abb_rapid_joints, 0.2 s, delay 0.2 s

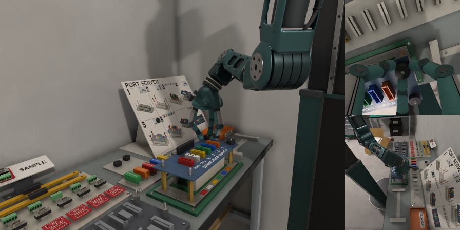R joints 106 6 94 40 -97 97, 55 -341 90, -1 0 -100, -96 30 1, 26, tips 0 -21 152, 18 11 151, -18 11 152. Torso joints 813. Base. Camera 415 270 320, -35 -91 -22, -93 37 -3
MoveAbsJ [105.8,5.5,94.4,39.8,-96.6,97.2], vmax, fine, tool0;
g_MoveTo 26.1;
Set_thumb [0.0,-21.5,151.8];
Set_index [18.5,10.7,151.4];
Set_middle [-18.3,10.6,152.2];
Set_torso [812.7];
Set_base [0.0,0.0,0.0];

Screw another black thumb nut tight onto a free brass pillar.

MoveAbsJ [104.6,12.1,85.8,38.0,-114.0,73.1], vmax, fine, tool0;
g_MoveTo 6.0;
Set_thumb [0.0,-10.5,147.0];
Set_index [4.4,2.6,144.9];
Set_middle [-2.2,0.9,144.0];
